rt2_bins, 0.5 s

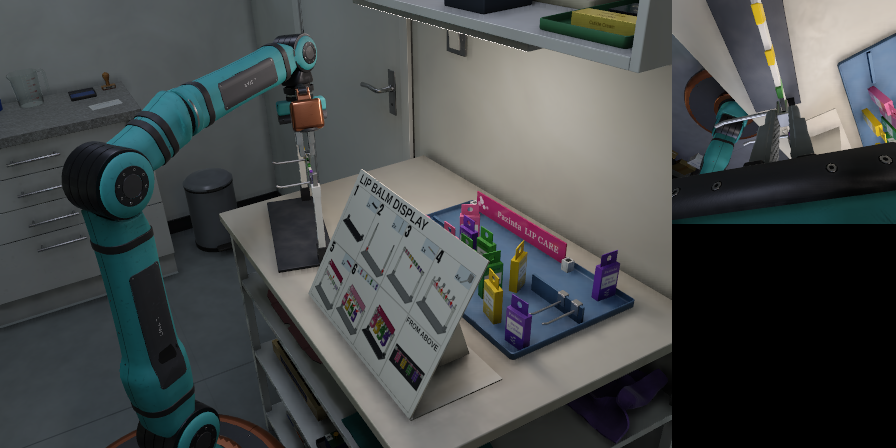R 551 175 238, -7 -16 -98, 91 -41 0, 12. Base. Camera -135 -1032 809, 46 74 -49, 82 -56 -8

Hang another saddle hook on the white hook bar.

0 128 128 119 128 128 128 255 128 128 128
